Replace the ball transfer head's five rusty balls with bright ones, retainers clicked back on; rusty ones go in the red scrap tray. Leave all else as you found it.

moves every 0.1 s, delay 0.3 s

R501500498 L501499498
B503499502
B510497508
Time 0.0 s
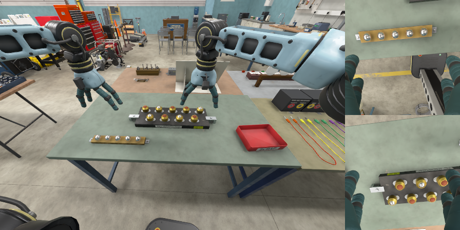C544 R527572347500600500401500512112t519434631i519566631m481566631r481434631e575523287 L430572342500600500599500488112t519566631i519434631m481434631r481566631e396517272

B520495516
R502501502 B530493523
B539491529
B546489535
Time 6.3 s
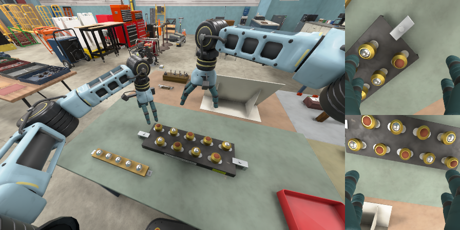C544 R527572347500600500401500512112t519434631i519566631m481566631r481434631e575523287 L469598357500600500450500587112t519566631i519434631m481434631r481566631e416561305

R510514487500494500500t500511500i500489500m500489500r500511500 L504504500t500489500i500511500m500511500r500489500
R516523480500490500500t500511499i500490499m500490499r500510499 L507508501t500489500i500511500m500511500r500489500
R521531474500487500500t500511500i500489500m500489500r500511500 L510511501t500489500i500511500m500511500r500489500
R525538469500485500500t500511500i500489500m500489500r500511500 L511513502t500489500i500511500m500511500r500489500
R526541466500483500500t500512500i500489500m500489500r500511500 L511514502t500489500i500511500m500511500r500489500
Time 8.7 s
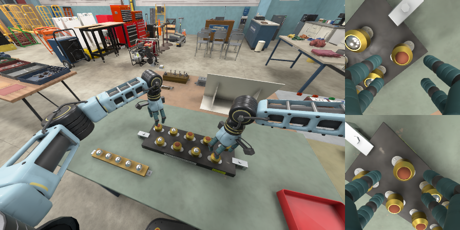C544 R552612316500600500410500457055t519464631i519535631m481535631r481465631e611536271 L479612361500600500450500587055t519535631i519465631m481465631r481535631e425566307

R498510499t500505500i500495500m500495500r500505500 L500510499t500495500i500505500m500505500r500495500
R497521499 L501521499
R497532500t500505500i500495500m500495500r500505500 L501533499t500495500i500505500m500505500r500495500
R498537500t500505500i500495500m500495500r500505500 L501537499t500494500i500505500m500505500r500495500
R499535499t500505500i500495500m500495500r500505500 L500535499t500494500i500505500m500505500r500495500
R500530499t500505500i500495500m500495500r500505500 L500530499t500494500i500506500m500506500r500494500
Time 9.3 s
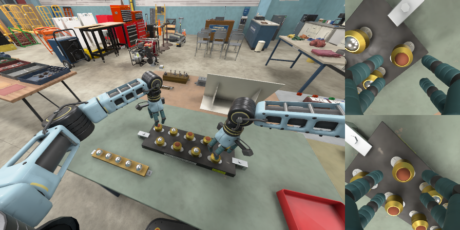C544 R552615316500600500410500457048t519468631i519532631m481532631r481468631e610537273 L479615361500600500450500587048t519532631i519468631m481468631r481532631e425568308

R500520498t500506500i500495500m500495500r500505500 L499520499t500494500i500506500m500506500r500494500
R500512498t500506500i500495500m500495500r500506500 L499513498t500494500i500506500m500506500r500494500
R500505499t500506500i500494500m500494500r500506500 Lt500494500i500506500m500506500r500494500
Rt500506500i500494500m500494500r500506500 Lt500499500i500501500m500501500r500494500
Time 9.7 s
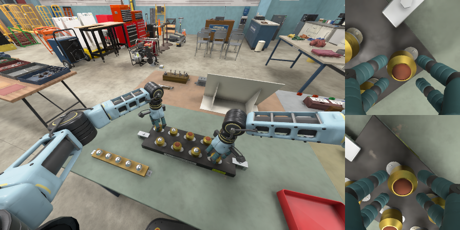C544 R551627316500600500410500457037t519473631i519527631m481527631r481473631e609542276 L479627361500600500450500587036t519525632i519473631m481473631r481527631e425572306

Rt500500499i500499500m500499500r500506500 L500501499t500498499i500502499m500503499r500498499
Rt500509497i500487496m500487496r500512496 Lt500489496i500515495m500515495r500486495
Rt500517493i500475489m500475489r500524489 L500500499t500481493i500527489m500528489r500475489
R499498499t500523490i500466483m500466483r500533483 L500498499t500476489i500534483m500535482r500467483
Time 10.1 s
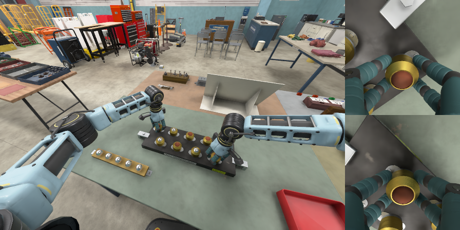C544 R551630316500600500410500457027t519479632i519523632m481523632r481478632e609543277 L479630361500600500450500587027t519521632i519478632m481477632r481521632e425574306

R499490499t500517494i500475489m500475489r500524489 L500490499m500534483
R499481499t499517493i500473488m500473488r500525488 L500481499t499479490
R499471496t499519492i500471486m500471486r500528486 L500471497t499480491
R498467492t499514495i500477490m500476490r500522490e502483492 L500466494
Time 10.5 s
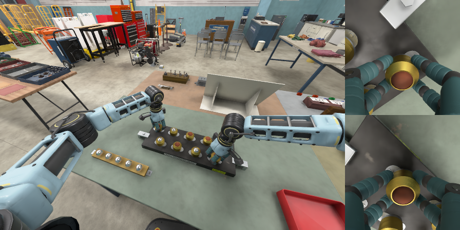C544 R551630316500600500410500457023t519481630i519521631m481521631r481481631e609543276 L479630361500600500450500587022t519518630i519480631m481479631r481519631e425574306

R494475480e502485492 L502470486
R490490469t499516494i500474488m500473488r500525488e504492493 L504478477
R486509457t499518493i500471486m500470486r500528486e503501497 L506488464
R484523452t499516494i500474488m500473488r500525488 L509495454
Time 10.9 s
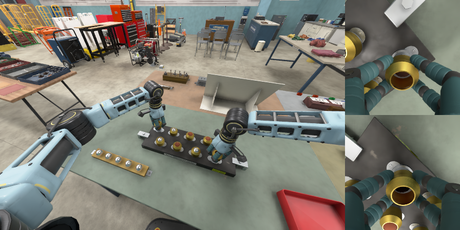C544 R551622315500600500410500457023t519481630i519520631m481521631r481481631e610540274 L479623360500600500450500587021t520517630i519480631m481479631r481519631e424571307

R486532457t499515495i500476490m500475490r500523490 L511499444
R489536467m500475489r500524489 L512500437
R494536481t499517493i500472487m500472487r500527487e495521511 L513500433
R497534490t499519492i500469485m500469485r500530485e498526509 L513500432
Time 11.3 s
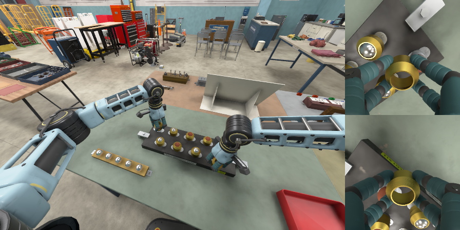C544 R547623303500600501410500457023t519481630i519520631m481521631r481481631e611538272 L482617351500600501450499587020t520517630i519480631m481479631r481519631e420570305

R499527496t499520492i500468484m500468484r500531484e499524506 L513500431
R500519498e499516504 L513501431
R500511499 L513505432
Rt499515494i501476489m501475489r501524489 L513511435t498481492i501532484m501533483
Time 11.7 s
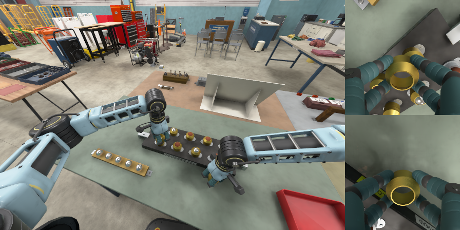C544 R545635295500600500410500457022t519482630i519520631m481520631r481481631e610545276 L486617330500600501450499587020t520517630i519480631m481479631r481519631e415572303

Rt499514495i501477490m501477490r501522490 L511520443
Rt499516494i501474488m501474488r501525488 L509528453
Rt499518493i501471486m501471486r501529486 L507534466
Rt499520492i501468484m501468484r501531484 L504537476
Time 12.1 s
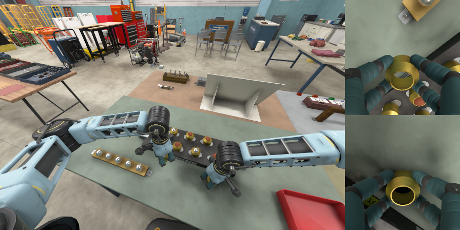C544 R545640295500600500410500457022t520482630i519520631m481520631r481481631e609549277 L491618308500600501450499587021t520517630i519480631m481479631r481519631e416576302

Ri501468484m501468484r501531484 L502536486
Ri501468484m501468484r501531484 L500533493i501532483m501533483r501468483
Ri501468484m501468484r501531484 L500526498
L500519499
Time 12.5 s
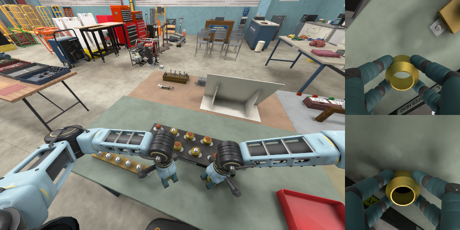C544 R545640295500600500410500457022t520482630i519520631m481520631r481481631e609549277 L494629295500600501450499587021t520517630i519481631m481479631r481519631e419582301

L500511500i501532483m501533483r501468483
Li501532483m501533483r501468483
Li501532483m501533483r501468483
Ri501468484m501468484r501531484 Li501532483m501533483r501468483
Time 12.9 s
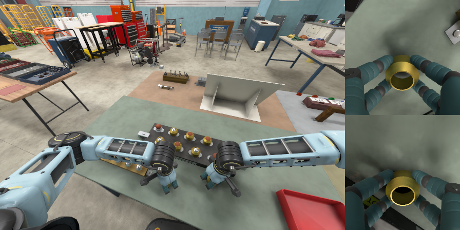C544 R545640295500600500410500457022t520482630i519520631m481520631r481481631e609549277 L494639293500600500450500587021t520517630i519481631m481479631r481519631e419586299

Ri501468484m501468484r501531483 Li501532483m501533483r501468483
Li501532483m501533483r501468483
Rt499510497i501483494m501483494r501517494 Lt499490497i501517494m501518494r501483494
R500500500t500499500i500499500m500499500r500500501 L500500499t500499500i500499500m500499500r500501500
R500499500t500498500i500502500m500502500r500498500 Lt500502500i500498500m500498500r500502500
Rt500497500i500504500m500504500r500496500 L500500499t500504500i500496500m500496500r500504500
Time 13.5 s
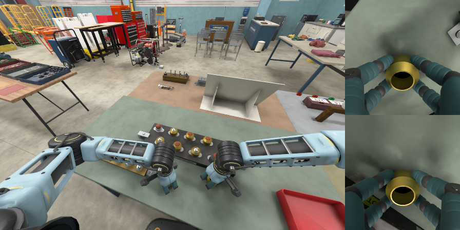C543 R545640295500600500410500457022t520482630i519520631m481520631r481481631e609549277 L494640293500600500450500587021t520517630i519481631m481479631r481519631e418587299

Rt500492500i500508500m500508500r500492499 Lt499511500i500490500m500491500r500510500
R500499499t499491501i500509500m500508500r500491500 L500499499t499516500i500486500m500487500r500513500
R500494498i500505500m500505500 L499494499t499511500i500491500m500492500r500510500
R500486499t499498500m500502500r500494500 L499486499t500505500i500496500r500505500
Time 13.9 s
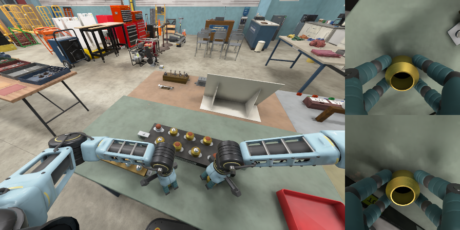C544 R545640295500600500410500457029t520478630i519524631m481524631r481477631e609548277 L494640293500600500450500587028t520521630i519477631m481475631r481523631e418587299

R500475501 L500475500r500501500
R500463503r500499500 L502463502
R501456508r500501500 L505456508m500501500
R504455517 L509455516e512477514
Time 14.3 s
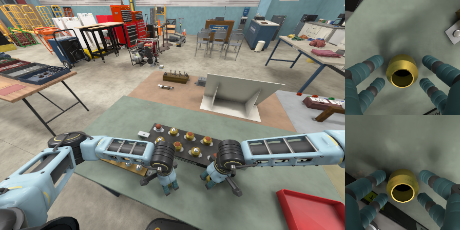C544 R545637295500600500410500457043t519470631i519530631m481530631r481470631e610548276 L494637293500600500450500587051t519534631i519467631m481466631r481534631e418586299

R506464529 L515463527e516469517
R508476541 L522475538e520472516
R509488547 L528487548
R509494546 L532495555
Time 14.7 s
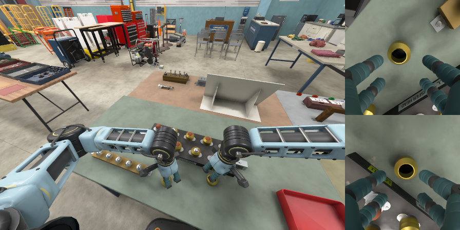C543 R546623299500600500410500457043t519471631i519530631m481530631r481470631e612543273 L496623297500600500450500587051t519534631i519467631m481467631r481534631e421581302

R507499538 L534498559
R505504528 L535500561
R503510517 L535500560
R502517508e494505507 L534500559
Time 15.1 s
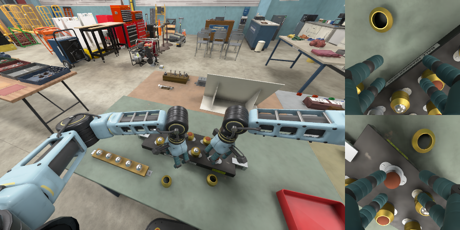C544 R548619314500600500410499457043t519471631i519530631m481530631r481470631e610541274 L505619313499600499450500587051t519534631i519467631m481467631r481534631e429574307

R501520502 L530500554
R499520499 L525502546
R499514499 L519504535
L513505524
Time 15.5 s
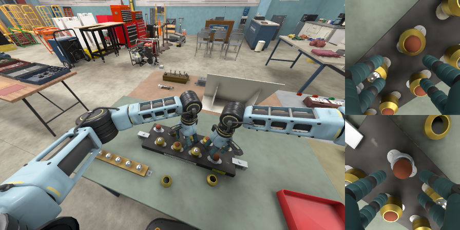C544 R549623320500600500410500457043t519471631i519530631m481530631r481470631e608542277 L517619334499600499450501587051t519534631i519467631m481467631r481534631e443570310

L507505514
hold
hold
R499500499
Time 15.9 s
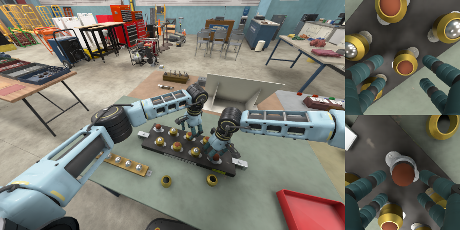C544 R549627320500600500410500457043t519471631i519530631m481530631r481470631e607544278 L523620345499600499451501587051t519534631i519467631m481467631r481534631e455568309

hold
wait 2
R499499499
R498499498
hold
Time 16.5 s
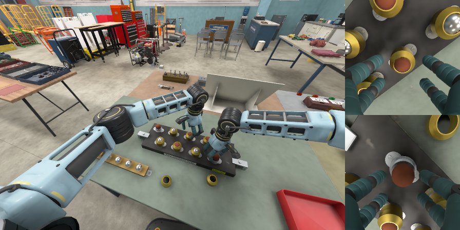C544 R549628320500600500410500457043t519471631i519530631m481530631r481470631e607544278 L524621347500600500450500587051t519534631i519467631m481467631r481534631e457568309

hold
R499499499
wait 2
R499500500t500511500i500488500m500488500r500512500 L499509499t500495500i500505500m500505500r500495500
R500502500 L499518499
Rt500508500i500492500m500492500r500508500 L499524500t500495500i500505500m500505500r500495500
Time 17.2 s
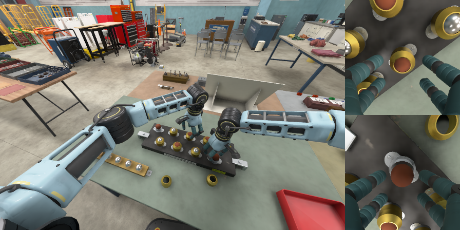C544 R549627320500600500410500457043t519471631i519530631m481530631r481470631e607544278 L524621347500600500450500587051t519534631i519467631m481467631r481534631e457568309

Rt500504498i500491497m500492497r500508497 L499523500t500496500i500505500m500505500r500495500
Rt500512495i500478491m500482492r500518492 L499518499t500496500i500505500m500505500r500495500
Rt500520491i500468484m500472485r500528486 L499512499t500496500i500505500m500506500r500495500
Rm500477488r500522488 Lt500496500i500505500m500506500r500495500
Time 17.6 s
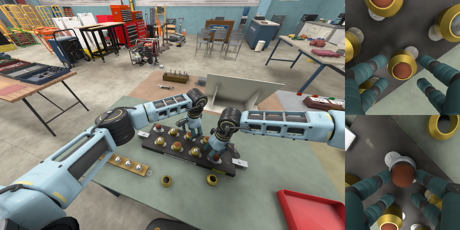C544 R549628320500600500410500457028t519479631i519523632m481520631r481480631e607544278 L524626347500600500450500587041t519529631i519471631m481471631r481529631e457570308

R499499499t500522491i500467484m500484492r500516492 Lt500496500i500505500m500506500r500495500
R499498499 Lt500496501i500502500m500501500r500495500
R499495499 Lt500499501i500499500r500495500
R499489499 Lt500496499i500508498m500509497r500493498
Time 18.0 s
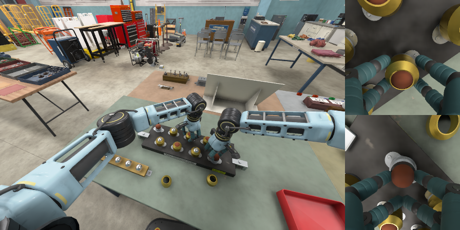C544 R549628320500600500410500457025t519480630i519521631m481505625r481495625e607544278 L524630347500600500450500587031t519524631i519477631m481477631r481523631e458572308

R500481498 L499497499t500488495i500521492m500523491r500482492
R506474494500501500500t500520492i500468485m500486492r500514492 L499490499t499482492i500531486m500532485r500473487
R513471488500503500500 L498481499t499485494i500526489m500527489r500476490
R526476479500506500500 L498470497t499484493i500528487m500528487r500474488
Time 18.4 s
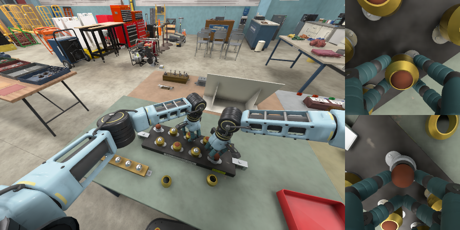C544 R549626320500600500410500457025t519480630i519521631m481505626r481495626e607544278 L524630347500600500450500587028t519521631i519478631m481478631r481520631e458572308

R537485471500509500500t500520493i500469486m500487493r500513493 L497465494i500528487
R547493463499512499500 L496470487t499483493i500529486m500529486r500473487
R553498458499513499500 L493479479t499482493i500531485m500530485r500471486
R555499455499514499500t500519493i500469486m500488493r500512493 L488489469t499481492i500532484m500532483r500470484
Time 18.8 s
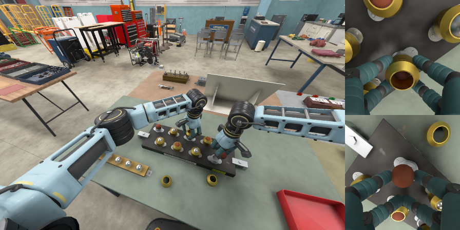C544 R555618316499600501408500461025t519480630i519521631m481505626r481495626e612541272 L524624346500600500450500587024t519520630i519480630m481481631r481519630e457570308

R554500453499514500500t500518493i500470487m500489494r500511494 L485495459
R553500452499514500500t500517493i500471487 L481498450m500532484r500470485
R553500451499514499500t500517494i500472488m500490495r500510495 L480500444
R553500450499514499500 L479505442
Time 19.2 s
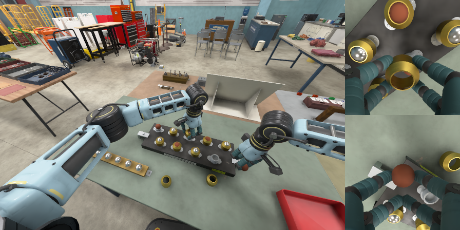C544 R573617303499600501403500475025t519480630i519521631m481505626r481494626e624545252 L521617339500600501450499587024t519520630i519480630m481481631r481519630e452568310

R553500449499514499500t500516494m500491495r500509495 L479511443
R553500449499514499500i500473488 L481520450
R552501448499514499500 L485528458
R550503448498514499500e465527436 L489534469
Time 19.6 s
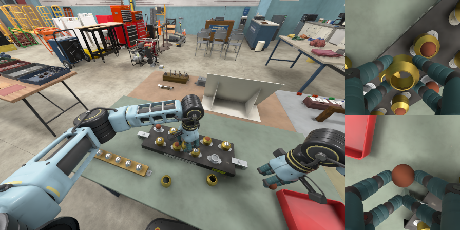C544 R592617288499600501400499491025t519480630i519522631m481506626r481494626e629559224 L516618322500600501450499587024t519520630i519480630m481481631r481519630e441571310

R548506449498513499500e465515445 L492537479
R541514455498511499500e469504455 L495537488
R533522463499509498500e475496466 L497534494
R522529475499507498500e484495480 L498527498
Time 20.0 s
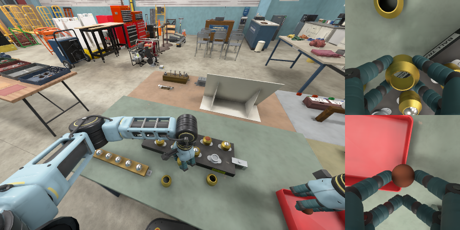C543 R610618272498600501400498507025t519480630i519522631m481506626r481494626e621571198 L511627309500600501450499587024t519520630i519480630m481481631r481519630e435576308

R513534485e491498489 L499520499
R506535492e497499497 L499511499
R501533496 L499505499
R499526498
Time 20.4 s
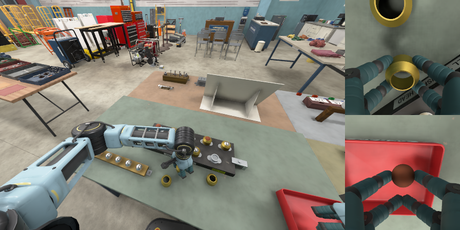C543 R621625261499600501401499517025t519480630i519522631m481506626r481494626e611572185 L511638307500600500450500587024t519520630i519480630m481481631r481519630e434581307

R498518499
R499510499
hold
hold
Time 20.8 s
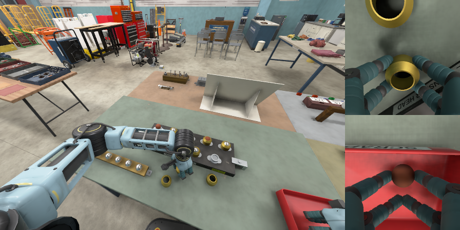C543 R621636260500600500402500517025t519480630i519522631m481506626r481494626e611571184 L511640307500600500450500587024t519520630i519480630m481481631r481519630e434582306

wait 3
L499500500
hold
hold
Rt500508498i500486496m500496498r500504498 Lt500490497i500517494m500517494r500484494
R499499499t500501500i500501500m500500501r500500501 L499499499t500501500i500500501m500500501r500501500
Rt500498500i500502500m500502500r500498500 Lt500502500i500498500m500498500r500502500
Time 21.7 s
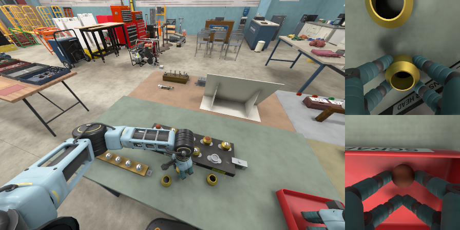C543 R622638260500600500402500518025t519480630i519522631m481506626r481494626e611571185 L511640307500600500450500587024t519520630i519480630m481481631r481519630e434582306

R499497499t500496500i500504500m500504500r500496500 Lt500504500i500496500m500496500r500504500
R499490499t500489500i500509500m500516502r500485502 L499499500t499510500i500489499m500488499r500511500
R499481499t500486500i500512499m500521503r500479503e497503498 L499497499t499513500i500488499m500486499r500514500
R498469500t500492500i500507499m500519503r500481503e498502499 L499490499t499508501i500491500m500490500
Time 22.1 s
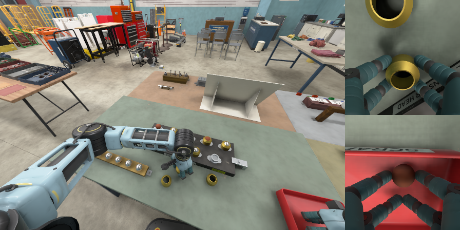C543 R622638259500600500402500517030t519479631i519524631m481507627r481492627e611571184 L511640307500600500450500587029t519523630i519478631m481479631r481521631e434582306

R497460502i500503500m500513502r500487502e500502501 L499481501t500502501i500496500m500496500r500511500
R492458508500498500500m500508501r500492501e506499507 L498469503i500499501r500508501
R486462515500497500500e513498514 L498459506r500502500
R476474525500494500500i500499500e521496524 L497455514
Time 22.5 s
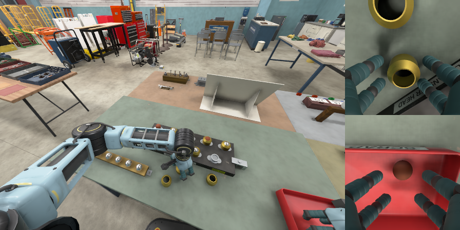C543 R622631260500600500402500518051t519466631i519534631m481527630r481473630e611572184 L511638307500600500450500587052t518534631i519467631m481467631r481532631e434582306

R467486534500492500500e528493536 L495458523r500498500
R459494543500490500500m500501501r500499501e534487548 L493470536r500498500
R454498549500489501500e536481559 L492483545
R451499552500489501500e534476569 L491493546
